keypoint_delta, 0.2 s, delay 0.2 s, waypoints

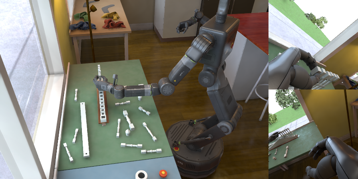R 397 816 1927, -30 50 -81, -94 0 35, 24, tips 15 27 124, 24 66 125, 6 66 125, -10 40 66, -22 39 59. L -238 925 1398, -20 9 98, 98 2 20, 15, tips 18 -35 123, 24 -64 125, 9 -64 125, -10 -43 56, -22 -42 51. Base. Camera 1893, 0 59 80, 100 0 0

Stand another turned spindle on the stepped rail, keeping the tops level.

R501500500504500498496500502t501499500i500500500m500500500r500500500l500500498 L499498497511500501494499499t498506501i500498501m498498500r500502504l500502502 B500500500
